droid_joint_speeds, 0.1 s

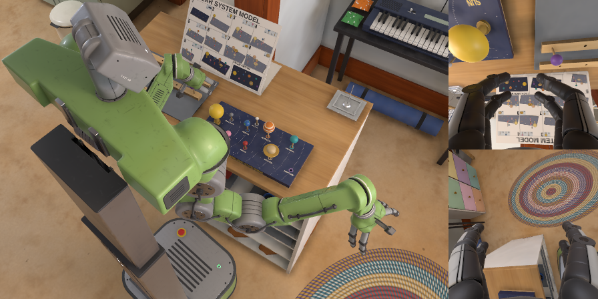R joints 52 -10 56 84 132 132 -94, 378 -574 1076, 26 -33 -91, -95 6 -29, 126, tips 18 -74 147, 18 74 147, -18 74 147, -18 -74 147. L joints 3 -19 26 118 143 114 52, 488 219 1010, 53 2 -85, -5 100 0, 43, tips 18 29 147, 18 -30 147, -18 -29 147, -18 29 147. Torso joints 813. Base. Camera -215 -575 2260, 36 37 -85, 67 -74 -3

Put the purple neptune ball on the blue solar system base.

[-0.01, 0.01, 0.00, -0.01, 0.00, 0.00, 0.01, 0.00, 0.000, 0.000, 0.000, 0.000, 0.000, 0.000, 0.000, 0.000, 0.000, 0.000, 0.000, 0.000, 0.47, 0.05, -0.17, -0.10, 0.15, -0.34, 0.19, 0.66, 0.000, 0.000, 0.000, 0.000, 0.000, 0.000, 0.000, 0.000, 0.000, 0.000, 0.000, 0.000, 0.000, 0.000, 0.000, 0.00]
